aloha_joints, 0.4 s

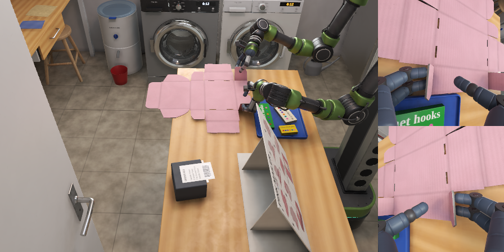R joints 2 9 105 63 -84 93, 602 -87 59, 44 38 -81, 4 -91 -40, 40, tips 0 -29 129, 12 28 130, -12 28 131. L joints 9 8 107 65 -87 91, 596 145 58, 46 -36 -81, 2 -91 41, 40, tips 0 29 129, 12 -29 130, -12 -28 131. Torso joints 606. Base. Camera 794 1318 1025, 3 -72 -69, -100 -4 0
[0.164, 0.138, 1.868, 1.138, -1.523, 1.597, 0.32, 0.000, 0.029, 0.129, 0.012, -0.029, 0.130, -0.012, -0.028, 0.131, 0.038, 0.165, 1.835, 1.107, -1.473, 1.615, 0.32, 0.000, -0.029, 0.129, 0.012, 0.028, 0.130, -0.012, 0.028, 0.131, 0.606, 0.000, 0.000, 0.000]

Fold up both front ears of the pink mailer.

[0.117, 0.179, 1.748, 1.306, -1.596, 1.422, 0.32, 0.000, 0.029, 0.129, 0.012, -0.028, 0.131, -0.012, -0.028, 0.131, -0.005, 0.213, 1.709, 1.279, -1.546, 1.431, 0.32, 0.000, -0.029, 0.129, 0.012, 0.028, 0.130, -0.012, 0.028, 0.131, 0.606, 0.000, 0.000, 0.000]
